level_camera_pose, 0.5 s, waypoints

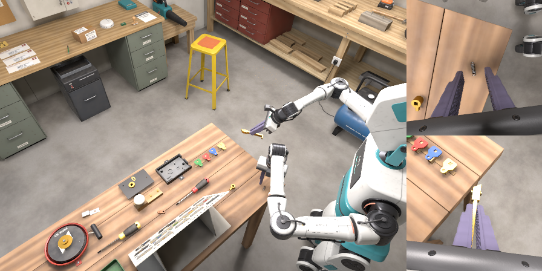R 267 1124 971, -54 82 19, 32 -1 95, 7. L 306 1171 682, 0 100 0, 91 0 -42, 40. Base. Camera 2103, 0 77 64, 100 0 0
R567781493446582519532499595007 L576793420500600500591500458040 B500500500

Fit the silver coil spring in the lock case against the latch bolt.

R567781493446582519532499595000 L576803420501600500590499456040
